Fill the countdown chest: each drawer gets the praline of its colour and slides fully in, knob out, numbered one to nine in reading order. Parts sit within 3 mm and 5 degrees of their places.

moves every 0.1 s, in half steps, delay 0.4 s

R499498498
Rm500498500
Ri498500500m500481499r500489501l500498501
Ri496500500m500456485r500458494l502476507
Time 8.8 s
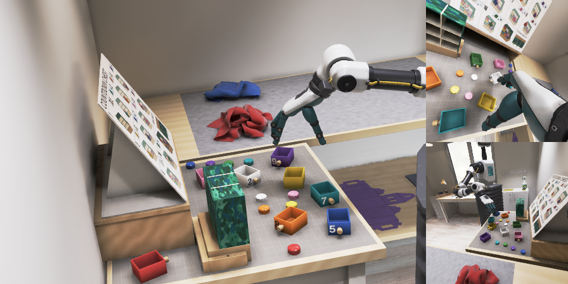C523 R535657605500600500405500531096t515488623i521606624m504606625r487607622l472604602e636622581

R500496498i495500500m502445462r502436467l506446496
Rm502458456r503449447l507439468
Ri498500500m502482468r502476456l505460455
Rl501489465
Rm500499494l500501483
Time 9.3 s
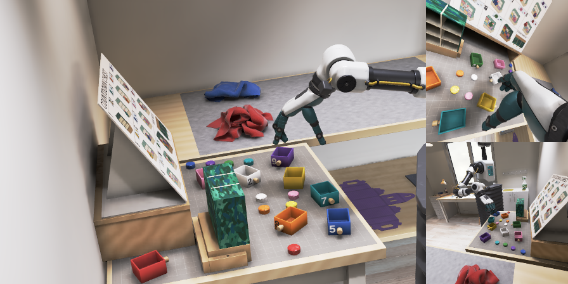C523 R535657605500600500405500531081t515488623i517606624m504562610r488563614l474578609e636622581

Rm500500496r500500498l500501494
Rr500501496l501500497
hold
Rr500500498
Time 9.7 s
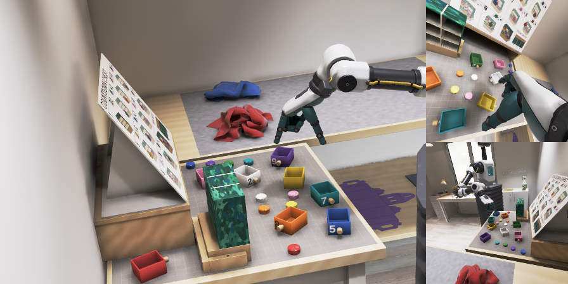C523 R535657605500600500405500531072t515488623i516605624m506544578r490539570l478539563e636621581

Rr500500499
hold
hold
hold
hold
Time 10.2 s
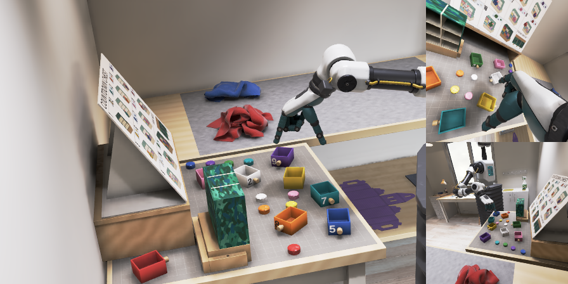C523 R535657605500600500405500531072t515488623i516605624m506544575r490540566l479539560e636621581

R499496496
R497494495
hold
R499496498
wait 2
R497500503500502500500t500501500i500499500
R496502509500504500500
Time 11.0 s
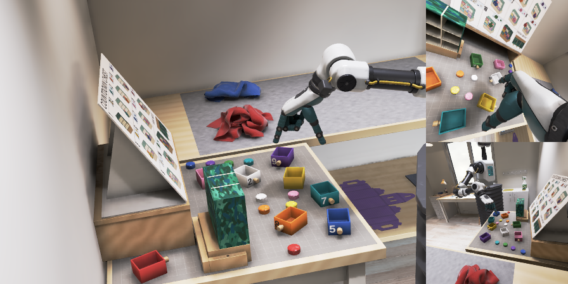C523 R535656605500600500405500531072t515488623i516605624m506544575r490540566l479539560e636622581

R493504519500510500500t500513503i500487503m500500498r500500499l500500499
R491506527500514500500t500505501i500496501m500499500
R488508532500514500500
R487510534502514500500t500499500i500501500m500500501
R487510534502516500500t500506501i500492501m500500499
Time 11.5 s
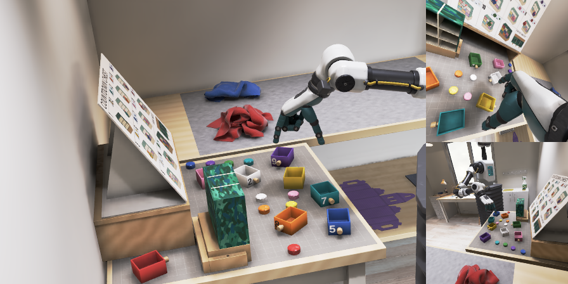C523 R534657607500600499406500534067t515491624i516602625m506544574r490540566l479539560e634623580

R487510534500518500500t500505500i500495500m500501500
R489508534500516500500t500512502i500488502m500500499
R489508534502516499500t500500499i500500499m500500501
R489510534502516499500t500499500
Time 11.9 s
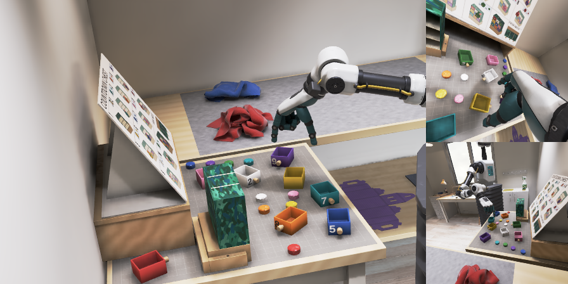C523 R532660616500600499411500546057t515497625i516594626m506543574r490540566l479539559e629627578

R487510534502516500500t500509500i500491500m500500498r500501498l500500499
R489510536502516500500t500500499i500498499m501500500r500500501l500500501
R489508534500516500500t500505499i500497500r500500501l500500501
R489508534500516500500t500498499m500500501
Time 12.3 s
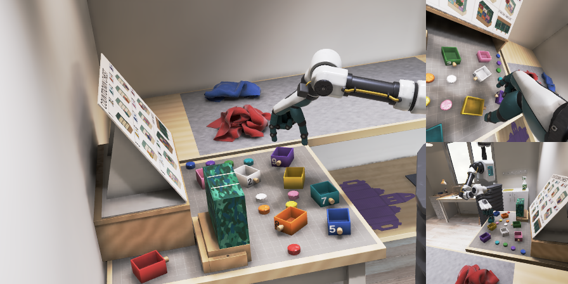C523 R529663623500600500417500555052t515501625i516591626m506543575r490540566l479539559e622630576

R489508534502516500500t500502500i500497500
R489508534502516500500t500504500
R487508534502516500500t500504500i500497500
R487508534502516500500i500496500
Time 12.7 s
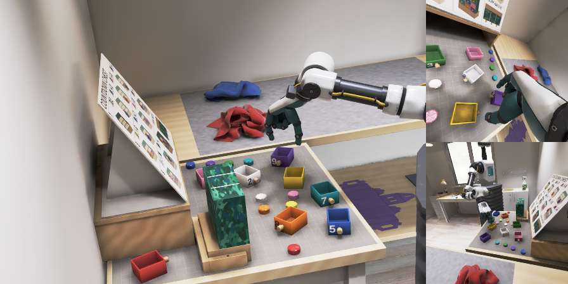C523 R527665630500600499423500563045t515506625i516587626m507543574r490540566l478539560e614631574

R489510534500516500500t500503500
R489508534500518500500t500503500i500496500
R489508534502518500500t500503500i500495500
R489508534502516500500t500503500
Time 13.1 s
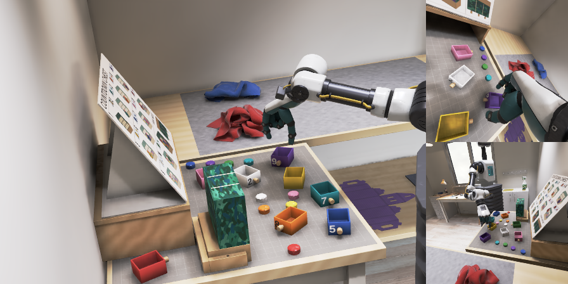C523 R525667637500600500430500572039t515509625i516583626m506543574r490540566l478539560e607631573

R491508535502516500500t500509500i500495500
R490506532502516500500t500504500i499496500
R491506529500514500500t500504500i499496500
R495502521500510500500
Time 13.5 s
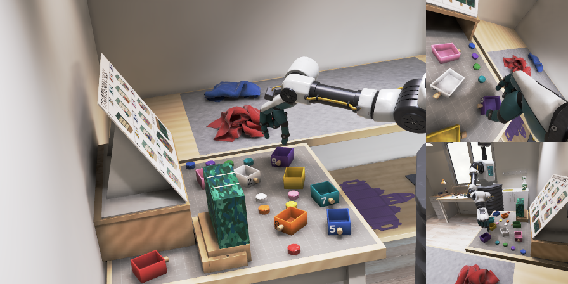C523 R522670646500600500440500580032t515513625i516577626m506544574r490540566l478539560e598628573

R497500514502506499500t501513498i502486497m500500498r500500498l501500498
R499498504502504499500t500503500i500499500m500500501r500500499l501500500
Rm500500501r500500501
Rm500500501r500500501l500500501
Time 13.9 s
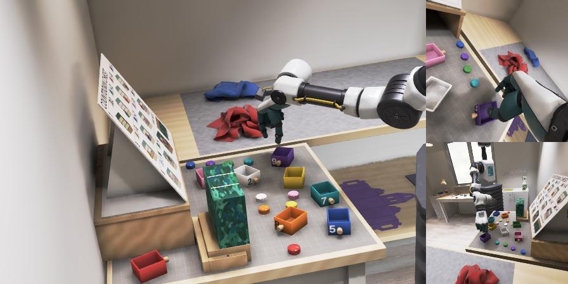C523 R520672652500600499447501585026t515518625i515573626m506543574r490540566l478539560e590624573

hold
hold
hold
R502496499
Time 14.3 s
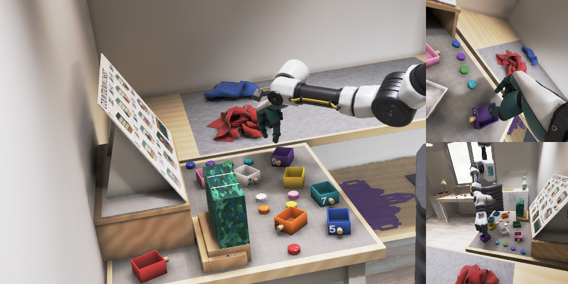C523 R520672653501600500449500586022t515521625i515572626m506543574r490540566l479539560e588624573

hold
R502494499
hold
R503494497
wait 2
B499499501
B497496504
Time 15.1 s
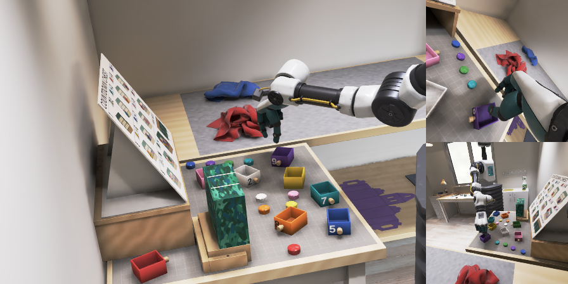C523 R520672653500600500449500586022t515521625i515572626m506543574r490540566l479539560e588624573

B494492509
B490487514
B486483518
B483479522
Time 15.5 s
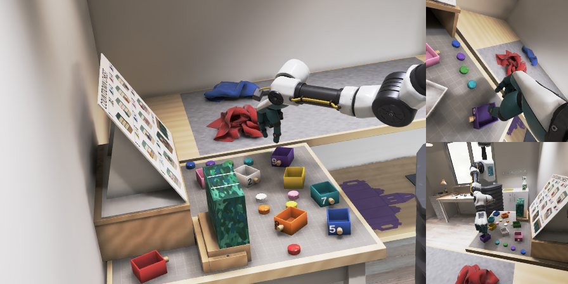C523 R520672653501600500448500586022t515521625i515572626m506543574r490540566l479539560e589624573

B481475527
B479471531
B477468533
B475466535
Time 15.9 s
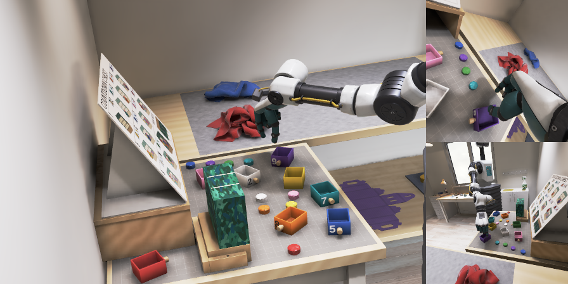C523 R519672653501600500444500583022t515521625i515572626m506543574r490540566l479539560e591624577

B474465537
B472464539
B472463539
B472463539
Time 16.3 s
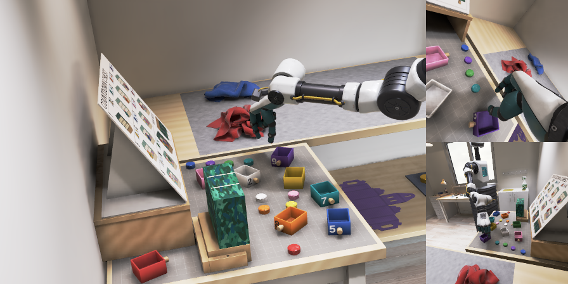C523 R515672653501600500437500577022t515521625i515572626m506543574r490540566l479539560e594624585

B473463539
B473464538
B475466536
B477469533
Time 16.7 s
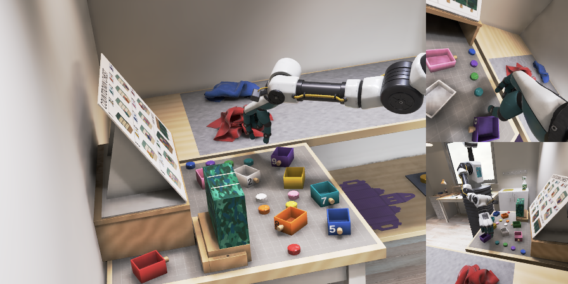C523 R511672653500600500428500570022t515521625i515572626m506543574r490540566l479539560e597624593

B479471530
B480474527
B483478523
B486483519
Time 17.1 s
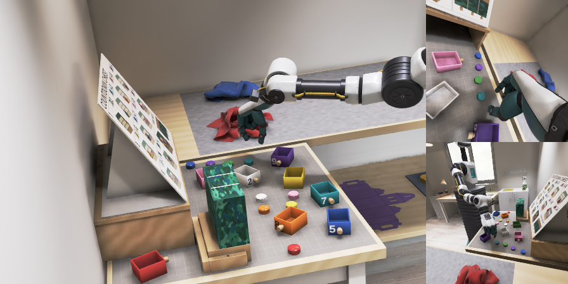C523 R507672652500600500421500562022t515521625i515572626m506543574r490540566l479539560e599624602

B489487514
B493491510
hold
hold
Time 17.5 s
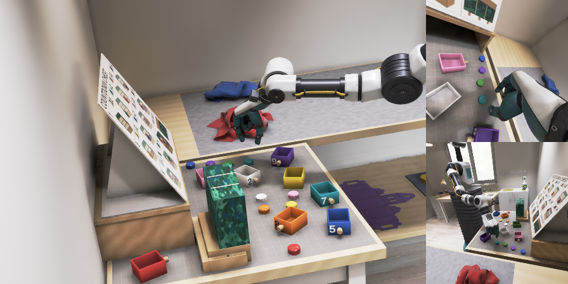C523 R505672652500600500417500556022t515521625i515572626m506543574r490540566l479539560e600624608

hold
hold
hold
hold
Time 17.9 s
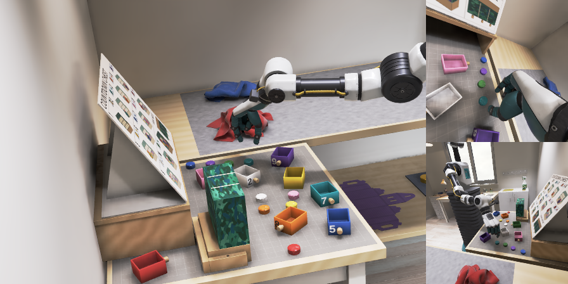C523 R504672651500600500416500555022t515521625i515572626m506543574r490540566l479539560e600624609

hold
R503496497
hold
hold
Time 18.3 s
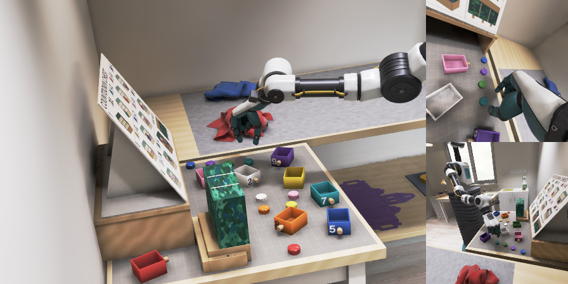C523 R504672651500600500416500555022t515521625i515572626m506543574r490540566l479539560e600624610

hold
R500510498
R499526498
R497544495
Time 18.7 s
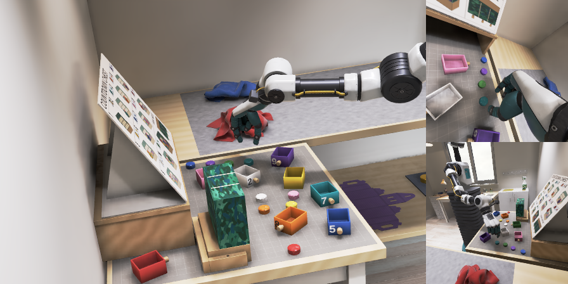C523 R504672651500600500416500555022t515521625i515572626m506543574r490540566l479539560e600624609

R497550497500500502500
R501548496
R502536499
R502522499
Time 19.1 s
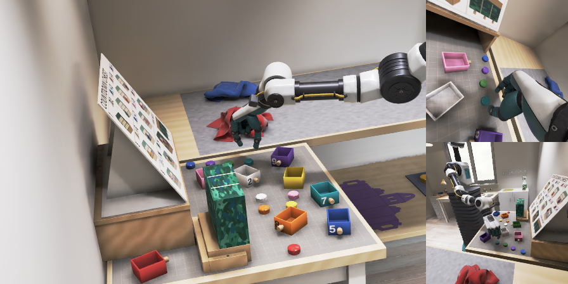C523 R503679651501600500416500555022t515521625i515572626m506543574r490540566l479539560e598624607

R502512499
hold
hold
hold
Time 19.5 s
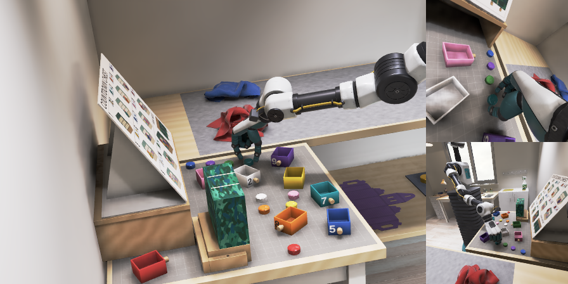C523 R503687651500600500416500555022t515521625i515572626m506543574r490540566l479539560e595622605

Rt500506500i500494500
hold
Rt500506500i500493500
Rt500505500i500495500
Rt500504499i500494499m500500499r500500499l500500499
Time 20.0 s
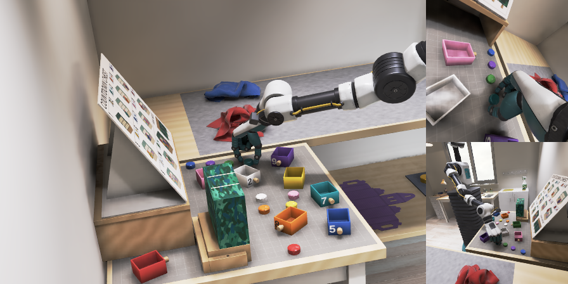C523 R503688651500600500416500555020t515522625i515571626m506543574r490540566l479539560e595622604

Rm500500497r500500497l500500498
Rt500507498i501492498l501500497
Rm500500497r500500497
Rt500507499m500500497r500501498l501501498
Rr500501498l500501498
hold
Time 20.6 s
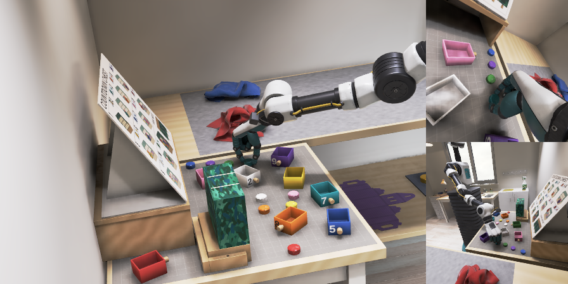C523 R503688651500600500416500555013t515527625i515565626m506543572r490540564l479539558e595622604

hold
R503488497
R505478497
R505460497
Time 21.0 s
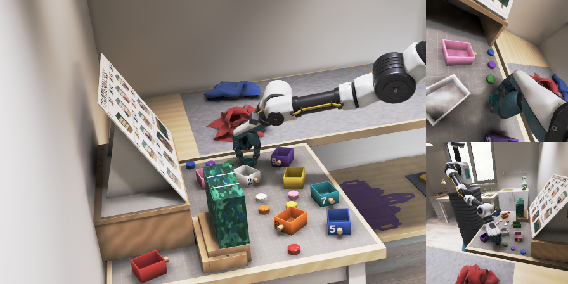C523 R503688651500600500416500555013t515527625i515565626m506544569r490541561l479540555e595622604

R507444498
R517436490
R534440482500502500500
R554456466500504500500
R573472456500506500500
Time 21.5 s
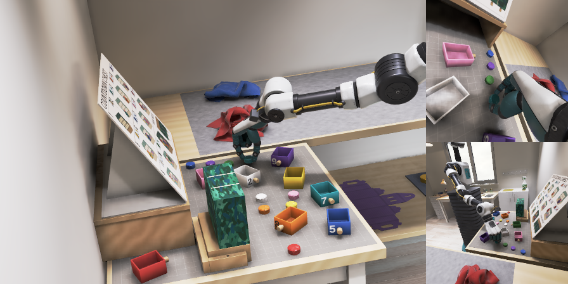C523 R503681650500600500416500555013t515527625i515565626m506544569r490541561l479540555e598624607

R585488447499508498500
R590494446499508498500
R590494444500508500500
R590496444500508500500
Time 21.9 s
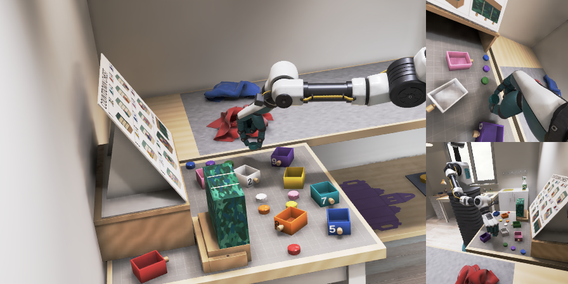C523 R511673646499600501417499556013t515527625i515565626m506544569r490541561l479540555e612631612

R584496447499508498500
R576496453499506498500
R556498465498504500500
R537498476
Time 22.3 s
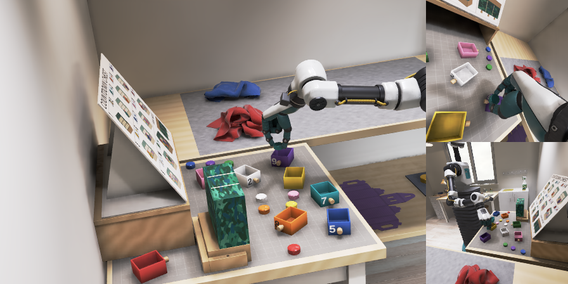C523 R531671634499600501421499562013t515527625i515565626m506544569r490541561l479540555e631638616

R518498486499502498500
R508498494
hold
hold
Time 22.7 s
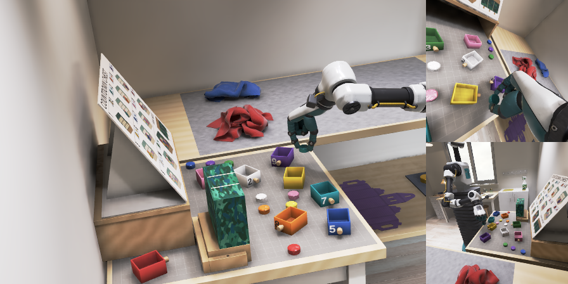C523 R542671627499600500423499564013t515527625i515565626m506544569r490541561l479540555e641640617

hold
hold
R499498498
hold
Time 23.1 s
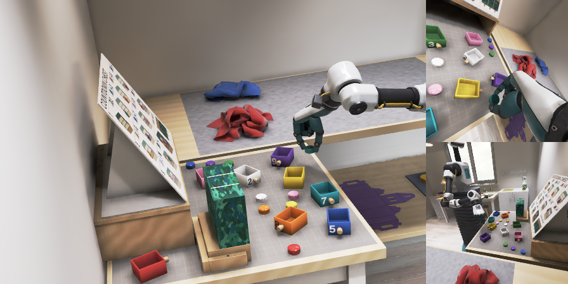C523 R544671626500600500424500565013t515527625i515565626m506544569r490541561l479540555e642640617

R499498498
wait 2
B500504500
B500515501
B501530501
B502544501
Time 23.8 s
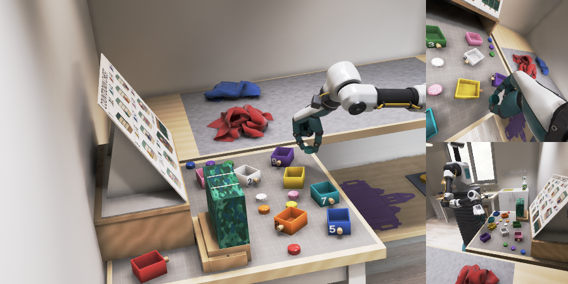C523 R543671626500600500424500565013t515527625i515565626m506544569r490541561l479540555e641640617

B502554501
R498496491502500500500 B502557502
B502554501
B502545501
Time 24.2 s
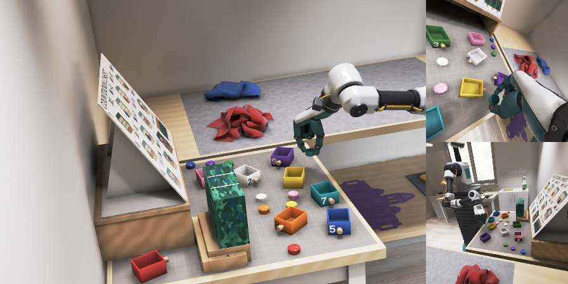C523 R544672619500600499423501564013t515527625i515565626m506544569r490541561l479540555e642640605

R501502511 B501532501
B500516501
hold
Rt502507499i501494499m500500499r500501499
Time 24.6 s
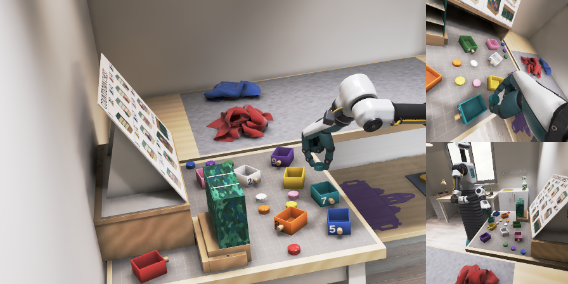C523 R546671593500600501423500564013t515527625i515565626m506544569r490541561l479540555e644640584

hold
hold
Rt500506498
Rt500505499i500494499
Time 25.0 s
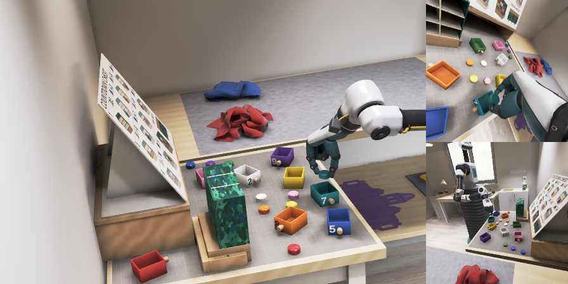C523 R547671588500600500423500564013t515527625i515565626m506544569r490541561l479540555e645640580

Rt500504499i500495499m500500501r500499501l500500501
Rm500500502
Rr500499502
Rt500504499i501496499m500500502l501500501
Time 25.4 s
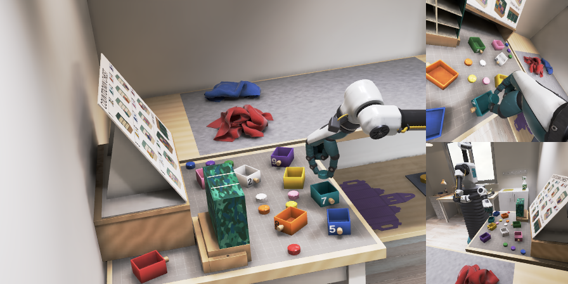C523 R547671588500600500423500564012t516527625i515566626m506544568r490542561l479540555e645640579

hold
Rr500500501l500499501
Rt500506499i501494499
Rt500507499i501493498r500500499
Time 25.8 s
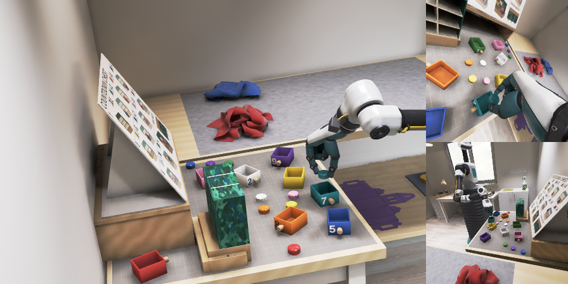C523 R547671588500600500423500564013t516527625i515566626m507543570r490540562l479540556e645640580

Rm500500499l500501499
Ri500493498m500500498r500501498
Rl501501498
hold
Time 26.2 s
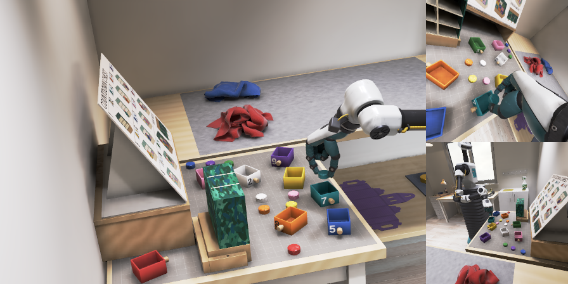C523 R547671588500600500423500564013t516527625i516566626m507543571r490540563l478539557e645640580

R500508498
R502520499
R502534499
R502538499
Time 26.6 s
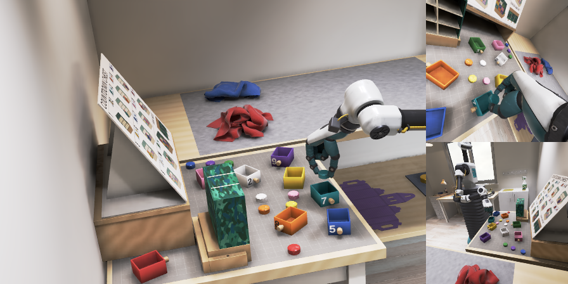C523 R547671588500600500423500564012t516527625i515565626m507543569r490541561l479540555e645640580

R500534498
R500524500
R500516498
R500510498t500506499i501495499
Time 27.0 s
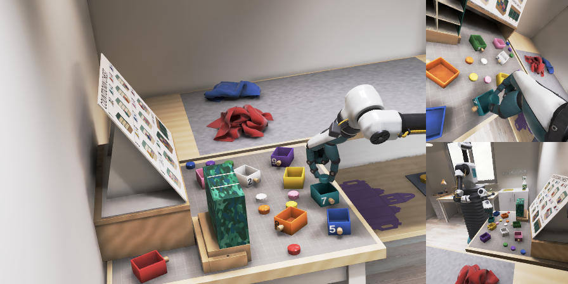C523 R547677588500600500423500564012t516527625i515565626m507543569r490541561l479540555e646642577

Rt500502500i500498500
Rt500499500i500501500
Rt500497500i500503500
Rt500495500i500505500
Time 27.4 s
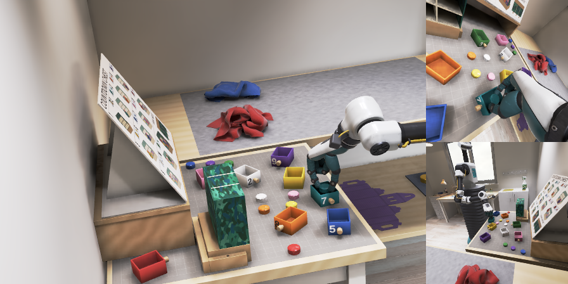C523 R547682589500600500423500564012t516527625i515565626m507543569r490541561l479540555e647643575

Ri500504500
Rt500498500m500500501r500500501l500500501
hold
hold
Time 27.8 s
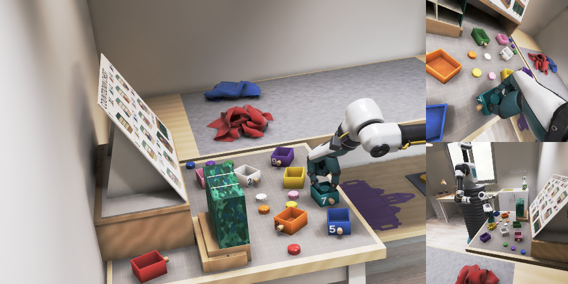C523 R547682589500600500423500564016t515525625i515567626m507543569r490541561l479540555e647643575

Rm500500501
hold
Rt500499499i499502499
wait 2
Rt500501500i501500500m499500504r500499504l500499504
Rt500503500i501497500m499500503l500499503
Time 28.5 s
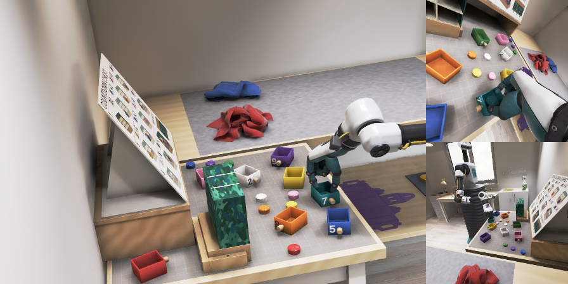C523 R547682589500600500423500564019t515523625i515570625m507543570r491541562l479540556e647643575

Rt500504500m500501500r499500501l500500501
Ri500497500m500500497r499500497l500500498
Rt500503500i500497500
Rt500499500i500501500m500500503r500500502l500499502
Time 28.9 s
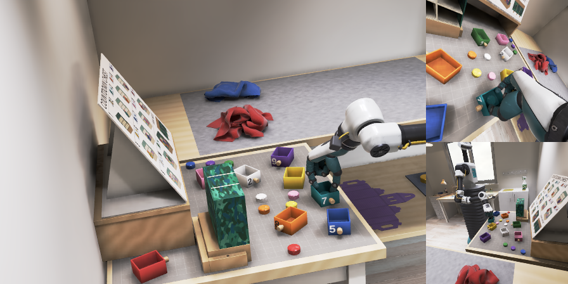C523 R547682589500600500423500564017t515525624i515570625m506543573r491540565l479539559e647643575

Rt500503500i500497500m500500502r500500502l501500501
Rt499499500i499501500m500501503r500500503l501500502
R500496498t500503499i500496499m500501500r501500500l501500500
R500490498t500498500i499500500m500500502r500500501l500500501
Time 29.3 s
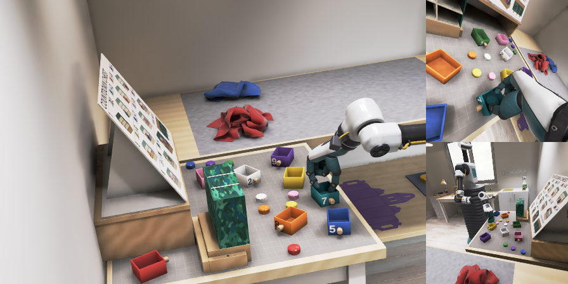C523 R547682589500600500423500564014t516527624i516568625m506543572r490540564l478539558e647643575

R500482498m500500501
R500474500
R498472500
R494478500500498500500
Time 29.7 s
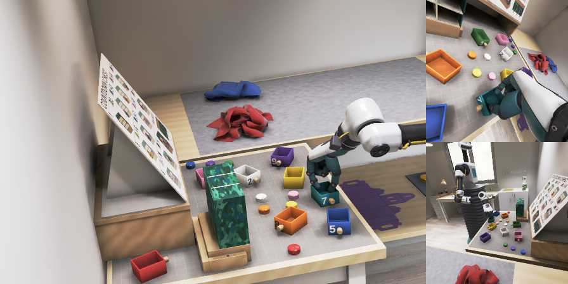C523 R547682589500600500423500564011t515529624i515566625m506544573r490540565l479539559e647642575

R493488502t499497500i500503500
R491494504500496500500
R491496502t500495500i500505500
R493498502500496500500
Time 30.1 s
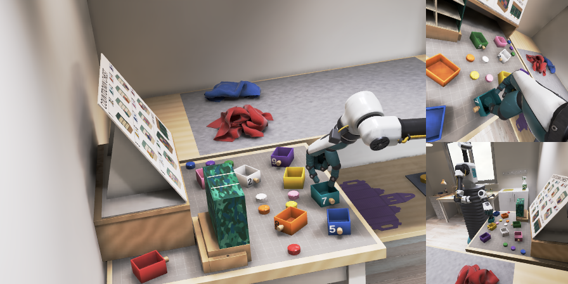C523 R547677589500600500423500564014t515526624i515567625m506543574r490540566l479539560e646641577

R493498502t500495500i500505500
R493498502500496500500
R491496502t500494500i500505500
R491496504500498500500i500504500
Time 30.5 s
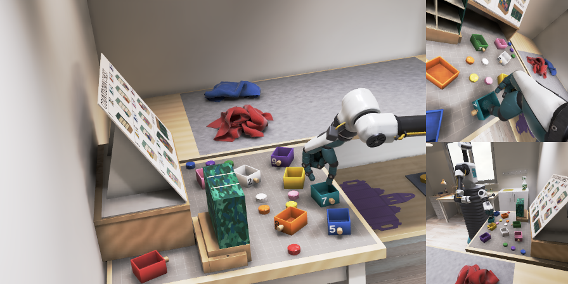C523 R545677590500600500421500562021t515522624i515572625m506544574r490540566l479539560e644641578

R491496504500498500500t500494500i500505500
R493498502502496500500i500504500
R493498502502496500500t500495500i500505500
R493498502500496500500i500504500
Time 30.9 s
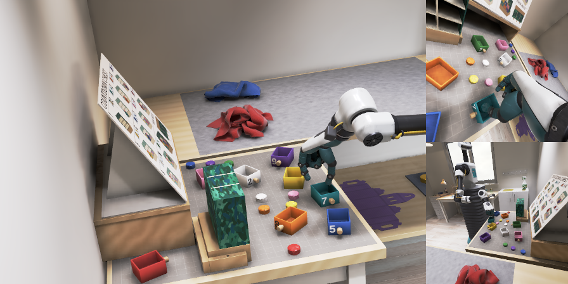C523 R543677591500600500420500560029t515516624i515577625m506544574r490540566l479539560e643640579

R491496504t500495500i500505500
R491496504500498500500t500496500i500504500
R491496502500496502500t500495500i500504500
R493498502t500496500i500504500
